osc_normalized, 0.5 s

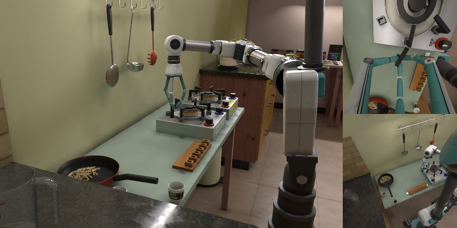R 558 -311 938, -4 7 -100, -90 44 7, 11, tips 0 -10 199, 11 6 200, -11 7 200. Camera 142 1017 1357, 29 -90 -31, -95 -31 1

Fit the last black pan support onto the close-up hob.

[0.172, -0.345, 0.024, -0.019, 0.024, -0.569, 0.85, 0.000, 0.000, 0.000, 0.000, 0.000, 0.000, 0.000, 0.000, 0.000]
